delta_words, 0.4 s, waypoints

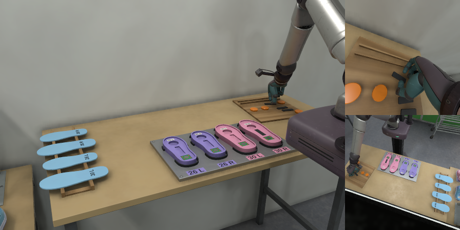R 454 540 1385, 1 100 0, 8 0 100, 13, tips 17 27 106, 17 67 108, 6 43 74, -10 40 66, -21 39 60. Base. Camera 555, 0 40 92, 100 1 0

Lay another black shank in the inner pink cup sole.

R down 7 open 1t500500500i500500500m500500500l500500500 B500500500
